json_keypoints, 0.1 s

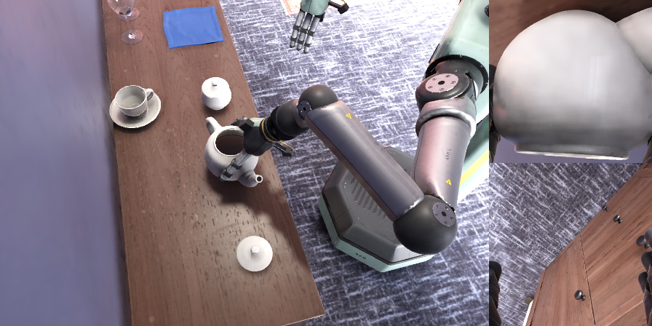R 484 37 910, 0 0 -100, 0 100 0, 126, tips 0 -75 145, 23 74 147, 0 74 147, -23 74 147. L 467 506 879, 57 12 -81, -22 97 -1, 126, tips 0 84 141, 23 -70 146, 0 -72 147, -23 -66 147. Camera 177 951 1697, 26 -44 -86, -86 -51 1
{"right": {"points": [484.0, 37.6, 1029.8, 483.7, -35.6, 909.9, 483.8, 110.5, 909.7], "thumb": [0.0, -75.3, 145.1], "index": [23.0, 73.6, 146.7], "middle": [0.0, 73.6, 146.7], "ring": [-23.0, 73.6, 146.7]}, "left": {"points": [399.0, 491.9, 976.7, 451.0, 577.6, 878.3, 483.8, 435.3, 880.0], "thumb": [0.0, 83.9, 141.1], "index": [23.0, -70.3, 146.2], "middle": [0.0, -72.0, 146.7], "ring": [-23.0, -66.3, 147.4]}}

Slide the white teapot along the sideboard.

{"right": {"points": [483.9, 37.3, 1029.8, 483.8, -35.8, 909.9, 483.8, 110.3, 909.8]}, "left": {"points": [399.4, 490.5, 977.8, 451.0, 576.5, 879.4, 483.5, 434.1, 880.4], "thumb": [0.0, 83.9, 140.1], "index": [23.0, -73.3, 146.2], "middle": [0.0, -75.0, 145.7], "ring": [-23.0, -69.3, 147.4]}}
